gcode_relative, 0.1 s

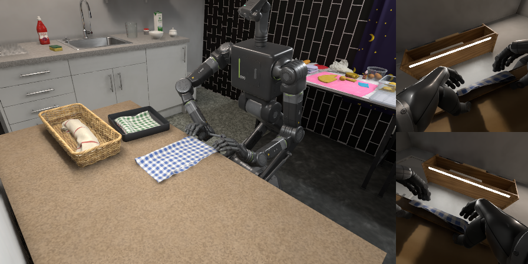R 516 84 -9, 86 49 -14, 14 3 99, 49, tips 15 15 124, 21 79 125, 4 79 125, -13 80 121, -28 82 109. L 495 215 -9, 94 -31 -13, -14 0 -99, 50, tips 15 -14 124, 21 -79 125, 4 -79 125, -13 -79 122, -27 -82 109. Base. Camera 1122 876 603, -54 -68 -50, -80 60 4

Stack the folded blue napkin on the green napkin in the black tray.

T1 G91 G1 X-1.6 Y-0.2 Z1.5 A0.0 B0.0 C0.0 S49.5
T2 G91 G1 X-0.1 Y-0.1 Z1.1 A0.0 B0.0 C0.0 S50.0
